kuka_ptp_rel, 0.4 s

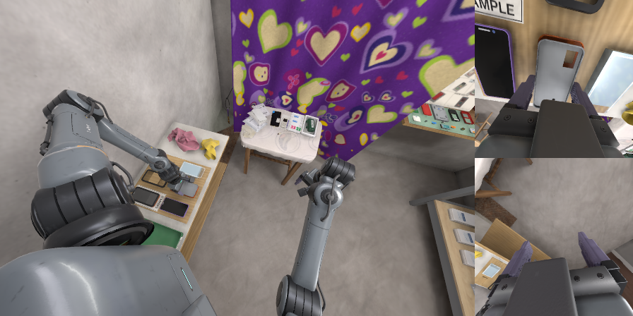R joints 32 -14 -28 79 11 -114 21, 535 19 286, 0 0 -100, 0 -100 0, 94. L joints -18 85 -54 109 -17 -21 -142, 131 457 42, 3 -4 -100, 83 56 0, 74. Torso joints 756. Base. Camera 200 51 911, 29 37 -88, 79 -61 0

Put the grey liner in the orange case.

R: PTP_REL {A1 -0.02, A2 0.02, A3 -0.01, A4 0.05, A5 0.00, A6 -0.03, A7 0.00}
L: PTP_REL {A1 0.03, A2 -0.71, A3 -0.05, A4 -0.75, A5 0.04, A6 0.06, A7 -0.45}
L: GRIP(71.7)
